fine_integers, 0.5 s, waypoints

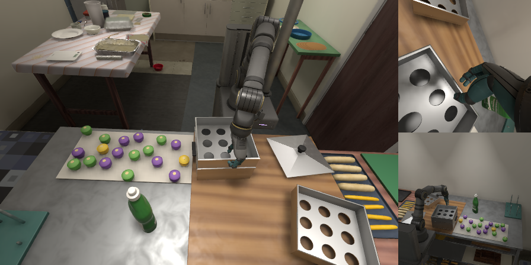R 492 -112 1045, -31 -24 -92, 93 13 -35, 26, tips 12 20 105, 19 59 105, 5 59 105. Base. Camera 864 -237 1554, -69 2 -73, -2 100 4
49196,-11233,104480,-19186,-22960,6027,2636,1227,2004,10455,1945,5919,10525,541,5882,10546,0,0,0

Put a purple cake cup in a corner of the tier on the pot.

49235,-11225,106073,-19171,-22942,6047,2699,1232,1980,10457,1947,5912,10527,457,5818,10543,2,0,0
